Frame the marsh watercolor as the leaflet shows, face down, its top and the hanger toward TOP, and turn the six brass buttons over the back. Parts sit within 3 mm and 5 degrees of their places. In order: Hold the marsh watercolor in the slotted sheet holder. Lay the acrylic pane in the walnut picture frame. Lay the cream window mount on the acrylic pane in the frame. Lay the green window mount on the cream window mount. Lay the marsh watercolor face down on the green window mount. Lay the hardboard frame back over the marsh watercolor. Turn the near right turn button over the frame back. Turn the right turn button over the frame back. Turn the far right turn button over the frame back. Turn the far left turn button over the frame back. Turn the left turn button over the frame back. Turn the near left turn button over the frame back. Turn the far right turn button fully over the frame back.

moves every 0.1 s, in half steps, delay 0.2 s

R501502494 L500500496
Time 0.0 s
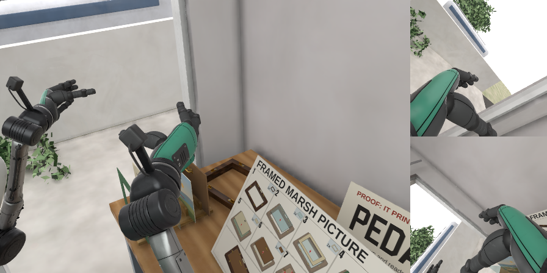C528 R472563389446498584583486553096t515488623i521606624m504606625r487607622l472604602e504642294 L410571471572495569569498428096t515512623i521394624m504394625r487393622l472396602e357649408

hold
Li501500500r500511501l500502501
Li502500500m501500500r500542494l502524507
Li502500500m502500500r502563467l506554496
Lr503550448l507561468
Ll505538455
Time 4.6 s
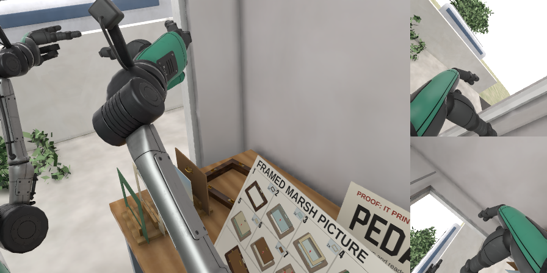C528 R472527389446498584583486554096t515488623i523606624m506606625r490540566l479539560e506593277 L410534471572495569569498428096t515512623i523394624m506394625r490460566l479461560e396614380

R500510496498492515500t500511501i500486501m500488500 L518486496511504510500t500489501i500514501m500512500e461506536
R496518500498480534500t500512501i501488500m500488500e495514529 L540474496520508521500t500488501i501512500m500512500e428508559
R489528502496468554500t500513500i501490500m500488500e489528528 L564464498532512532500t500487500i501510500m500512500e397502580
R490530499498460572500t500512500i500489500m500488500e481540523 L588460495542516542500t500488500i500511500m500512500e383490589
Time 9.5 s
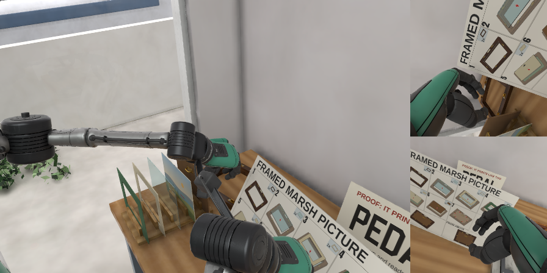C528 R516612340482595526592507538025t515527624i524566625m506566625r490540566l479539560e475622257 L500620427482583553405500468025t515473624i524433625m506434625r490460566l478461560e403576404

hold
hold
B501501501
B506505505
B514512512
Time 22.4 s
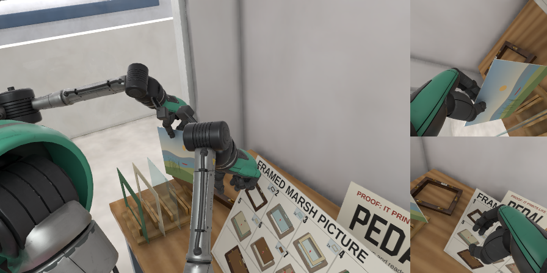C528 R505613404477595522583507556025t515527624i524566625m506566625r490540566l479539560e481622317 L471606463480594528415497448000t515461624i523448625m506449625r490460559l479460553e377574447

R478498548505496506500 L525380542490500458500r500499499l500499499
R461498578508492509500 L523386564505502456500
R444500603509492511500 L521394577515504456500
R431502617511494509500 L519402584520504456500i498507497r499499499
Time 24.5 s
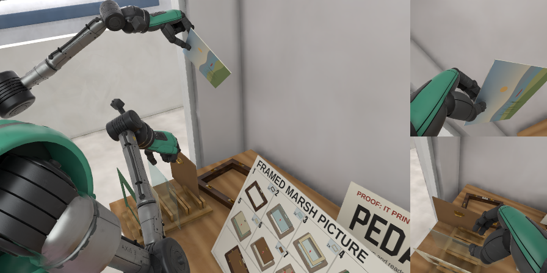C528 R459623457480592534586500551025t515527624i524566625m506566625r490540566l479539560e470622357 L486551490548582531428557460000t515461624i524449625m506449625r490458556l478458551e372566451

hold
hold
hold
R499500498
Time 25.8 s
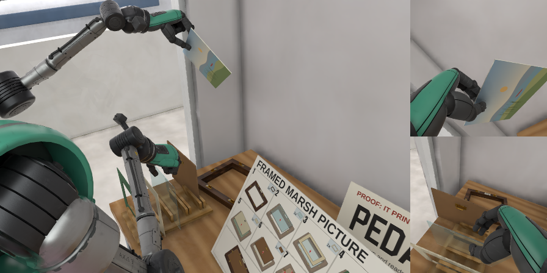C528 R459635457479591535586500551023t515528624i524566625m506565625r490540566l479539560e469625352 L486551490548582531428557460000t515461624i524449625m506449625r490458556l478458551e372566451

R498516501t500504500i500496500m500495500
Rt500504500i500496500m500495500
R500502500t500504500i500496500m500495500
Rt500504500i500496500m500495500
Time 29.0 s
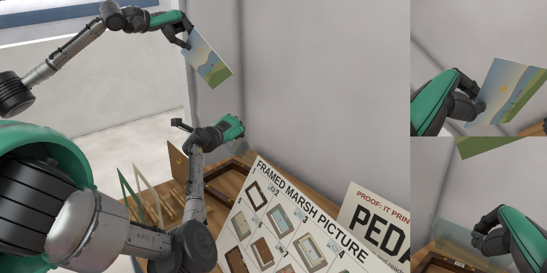C528 R511623486520575563565442549000t515541624i522554625m506552625r490542556l478542551e483614358 L486551490548582531428557460000t515461624i523449626m505450625r490457556l478458551e372566451

R500530500
R497512500500500500500
hold
Rt500515494i499491496r500501500
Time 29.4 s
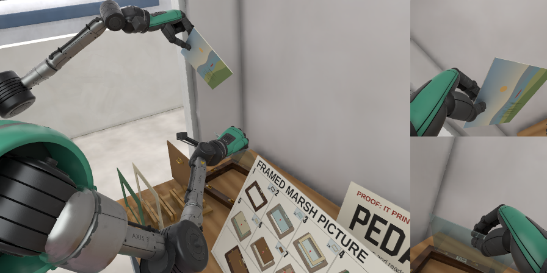C528 R514635488522574564564440548000t515541624i522554625m506552625r490542556l478542551e479616361 L486551490548582531428557460000t515461624i523449626m505450625r490457556l478458551e372566451

hold
R500500500
R503500500500496500500
R508502503499492498500
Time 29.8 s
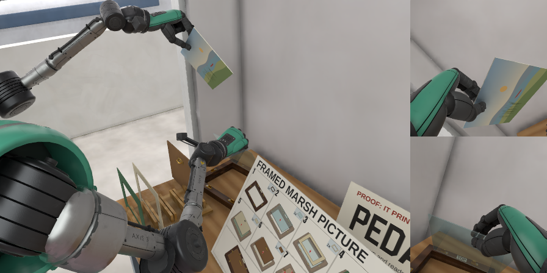C528 R514635488522574563564440548000t515540624i523553625m506552625r490542556l478542551e478616361 L486551490548582531428557460000t515461624i523449626m505450625r490457556l478458551e372566451

R514510507499486498500e523484499
R515516508499484498500e524482500
R512518505499488498500
R504514502
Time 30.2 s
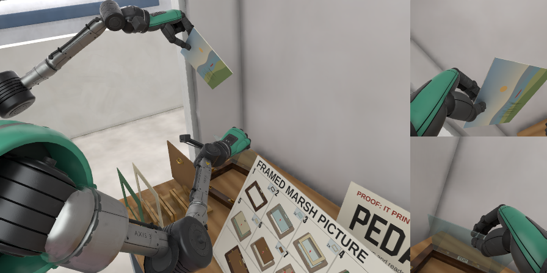C528 R516637489519574564560440552000t515540624i523553625m506552625r490543556l478542551e481614361 L486551490548582531428557460000t515461624i523449626m505450625r490457556l478458551e372566451

R498512501
R497506503
R494502508
R493500511
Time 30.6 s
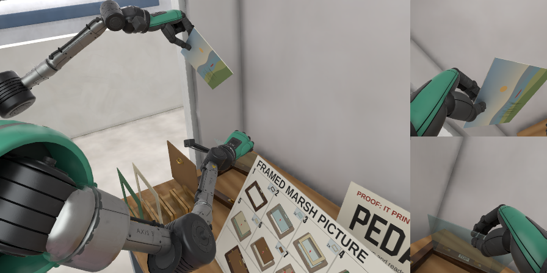C528 R517640490517575565558439555000t515540624i523553625m506552625r490543556l478542551e482613361 L486551490548582531428557460000t515461624i523449626m505450625r490457556l478458551e372566451

R498502507504498502500
R507504499505498503500
R510510494507496505500
R509514489507494505500
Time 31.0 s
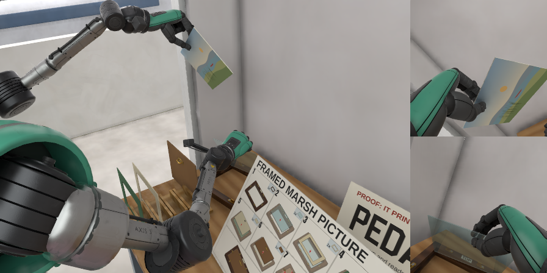C528 R516640492516574566558439554000t515540624i523553625m506552625r490543556l478542551e481613363 L486551490548582531428557460000t515461624i523449626m505450625r490457556l478458551e372566451

R496526480506490498500
R481536474502488490500
R471538472500486487500
R474534475500486487500 Lt499486495m500508496
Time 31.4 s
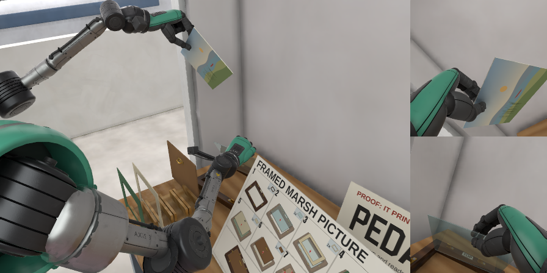C528 R517644489512571569555437555000t515540624i523553625m506552625r490543556l478542551e480615361 L486551490548582531428557460000t515461624i523449626m505450625r490457556l478458551e372566451

R484522485i499493497m500493496
hold
R498500501
hold
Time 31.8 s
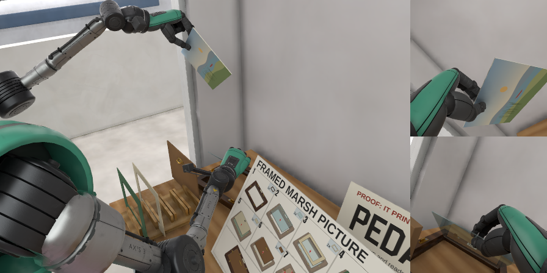C528 R512650485512571570546434559000t515540624i523553624m506551624r490543556l478542551e477619356 L486551490548582531428557460000t515461624i523449625m506450625r490457556l478458551e372566451

hold
R496504498499502496500
R492512497499502490500t499517493m499493497
R484522493500502484500
R480532488499502480500t499513495i499495498m499495498
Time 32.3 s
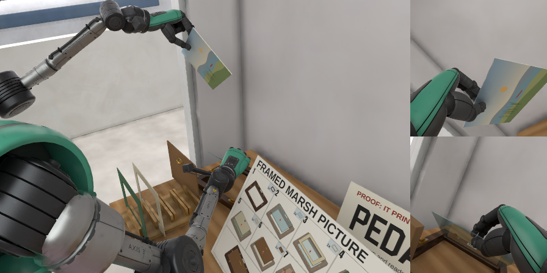C528 R512650485513571570546434559000t515540624i524553624m507551624r490543556l478542551e476620356 L486551490548582531428557460000t515461624i523449625m506450625r490457556l478458551e372566451

R477538485497500481500t500504499i500498500m500498499
R478538487494496487500t500499500i500501500m500501500
R482532492489494491500i500502500e514502488
R488528495485492492500t500500499i500503500m500502500e570488477
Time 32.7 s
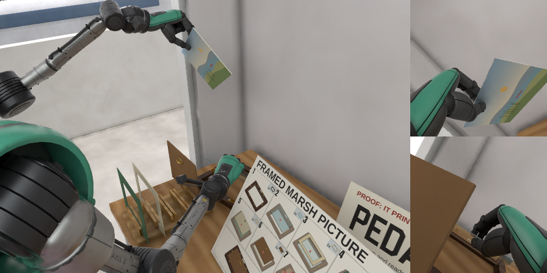C528 R509656483522569569539429559000t515539624i524553625m506551625r490543556l478542551e461625357 L486551490548582531428557460000t515461624i523449625m506450625r490457556l478458551e372566451

R490530495480494496500t500500499i500503500m500503500e588476480
R492530494479494500500t500496499i500506500m501508499r500499501l500499501
R489524491482496500500t500493500i500510501m500512500r500497503
R485514489487498500500t499493500i500511501r500498506l501498505
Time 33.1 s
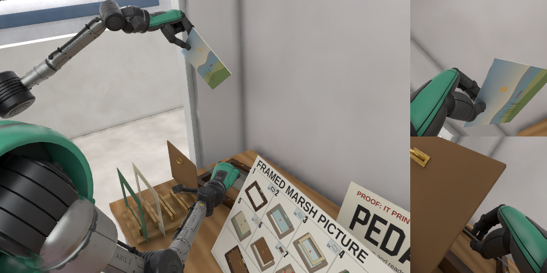C528 R506662481523574563532433567005t515535624i524556625m506554625r490543556l478542551e469624354 L486551490548582531428557460000t515461624i523449625m506450625r490457556l478458551e372566451

R480504486t499494500i500505501m500504501l501499503
R481492484i500499500r500500503l501499506
R487474488m500499500r500500502
R495454494t501500500r500500502l500499504
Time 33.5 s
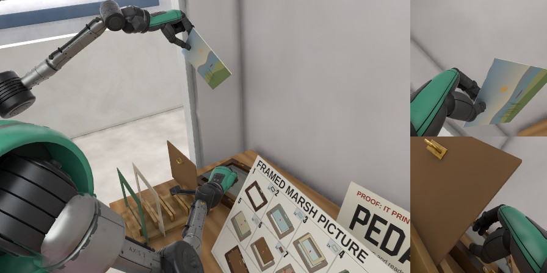C528 R503666479522579557531439573023t515528624i524567626m507565625r490540561l478540555e477621352 L486551491548582531428557460000t515461624i523449625m506450625r490457556l478458551e372566451

R499454498t501502500r500500502l500500502
R497470500t500503500r500500502
R498486501t500502500r500500502 Lt500486495m499509495
hold
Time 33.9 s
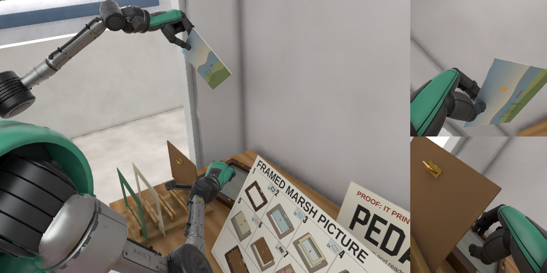C528 R501659477522580557531439573023t515527624i524564625m507564625r490540564l478539559e482620348 L486551490548582531428557460000t515461624i523449625m506450625r490457556l478458551e372566451

hold
R502498499
hold
R499496493500500503500t500498500i500503500m500502500
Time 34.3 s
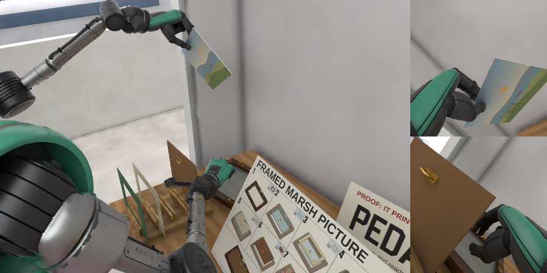C528 R501657477522580556531440574021t515529624i524564625m507564625r490540566l478539560e483619348 L486551490548582531428557460000t515461624i523449625m506450625r490457556l478458551e372566451

R497492481498500507500
R495482460496500514500e541480459
R490470433494500526500
R475458416490504535500
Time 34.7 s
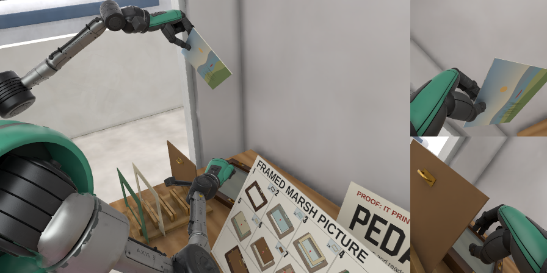C528 R501656475519581556533441574024t515527624i524567625m507566625r490540566l478539560e484618347 L486551491548582531428557460000t515461624i523449625m506450625r490457556l478458551e372566451

R451446413485510541500
R428436425483516541500
R412430441480522538500e513488484
R400428460480526533500e494504518
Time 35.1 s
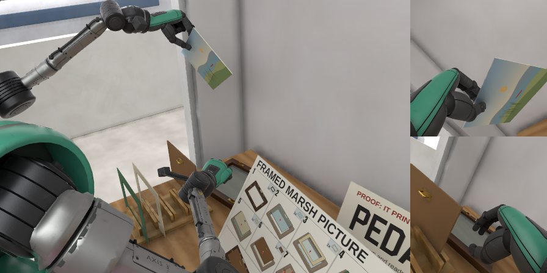C528 R495649460504586551546453576025t515527624i524567625m507566625r490540566l478539560e494612333 L486551490548582531428557460000t515461624i523449625m506450625r490457556l478458551e372566451

R394426475479530528500
R390426486480532525500
R387426494478532524500
R391434499480530520500
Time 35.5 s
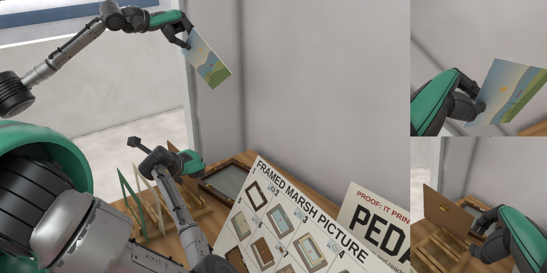C528 R473633450490592539570479568025t515527624i524567625m507566625r490540566l478539560e494613334 L486551490548582531428557460000t515461624i523449625m506450625r490457556l478458551e372566451

R402448502482528516500e434508607
R426472503486522512500e447502577
R456498501491514508500
R482510500
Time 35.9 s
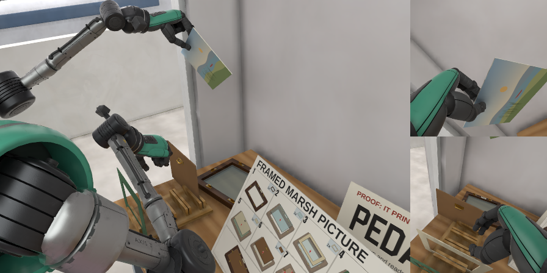C528 R453622449485594530584497554025t515527624i524567625m507566625r490540566l478539560e481617354 L486551490548582531428557460000t515461624i523449625m506450625r490457556l478458551e372566451

R494508500
hold
hold
hold
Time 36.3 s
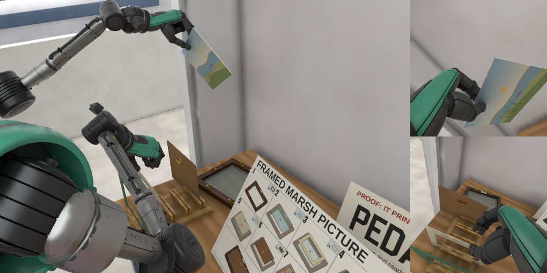C528 R449623449484595528586500551025t515527624i524567625m507566625r490540566l478539560e477618359 L486551490548582531428557460000t515461624i523449625m506450625r490457556l478458551e372566451

hold
hold
R500510500
R500522503
R497540505
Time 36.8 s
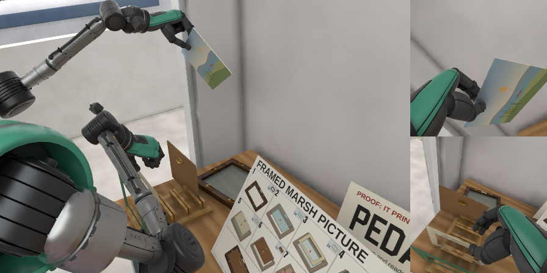C528 R449623449484595528586500551025t515527624i524567625m507566625r490540566l478539560e477618360 L486551490548582531428557460000t515461624i523449625m506450625r490457556l478458551e372566451

R495552507t500502500i500497500m500498500
R494558505t500505500i500495500m500496500
R495554504i500495500m500496500
R500538503t500504500i500495500m500495500
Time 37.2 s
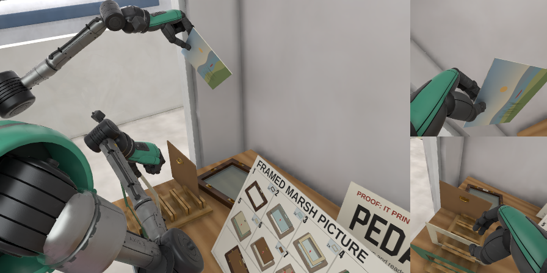C528 R448629450483595528586500551025t515527624i524567625m507566625r490540566l478539560e476619357 L486551490548582531428557460000t515461624i523449625m506450625r490457556l478458551e372566451

R498524501t500503500i500495500m500495500
R500510500t500503500i500495500m500495500
R500504500t500503500i500494500m500495500
R500500500t500504500i500494500m500495500
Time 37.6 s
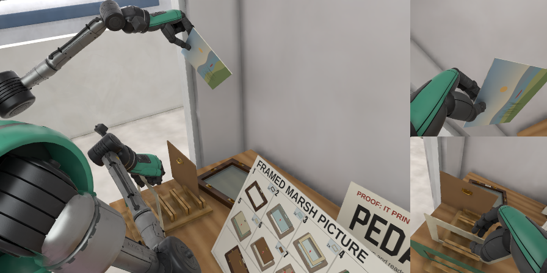C528 R448639451483595528586500551013t515532624i524560626m507560625r490540566l478539560e475621354 L486551490548582531428557460000t515461624i523449625m506450625r490457556l478458551e372566451

Rt500504500i500494499m500495500
Rt500504500m500495500
Rt500504500i500498500
Rt500503499i499498500m499499499
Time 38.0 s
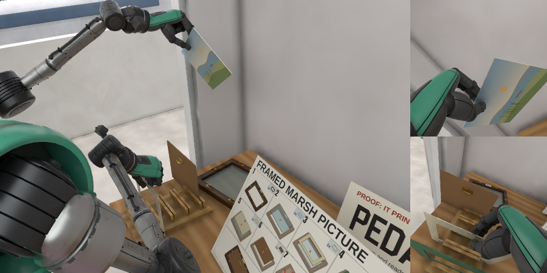C528 R448639451483595528586500551003t515536624i524554626m507555625r490540566l478539560e475621354 L486551490548582531428557460000t515461624i523449625m506450625r490457556l478458551e372566451

R500494500t501510496i498495498m499497497r500501498l500500498
R500484500t502515494i498492496m499493496r500500497l501500497e507494508
R500464500t502515494i498492496r500500497e507490515
R500442500t502515495r500500497l501501497e504486523
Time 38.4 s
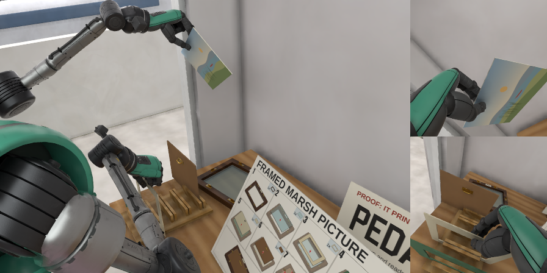C528 R448639451483595528586500551000t515538624i524552626m506552625r490540566l478539560e475621354 L486551490548582531428557460000t515461624i523449625m506450625r490457556l478458551e372566451

R505422503503498500500i498492497r500500497e508482528
R516406507507496496500r500500497l500500498
R530398511513490491500r500500497l500500498
R541394517521486487500
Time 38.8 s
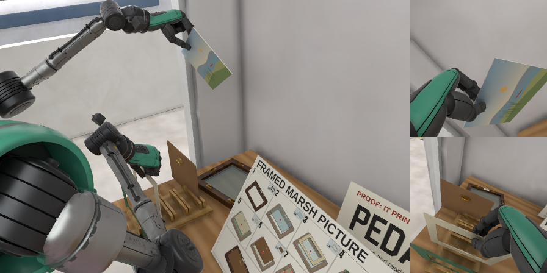C528 R448631451483594528586500551000t515539624i524551625m506551625r490540562l479540556e476619358 L486551490548582531428557460000t515461624i523449625m506450625r490457556l478458551e372566451

R552394521527484485500t501515494r500501497l500501498
R559392523530482482500e550464491
R552418518524484485500
R530462511r500501499l500501498
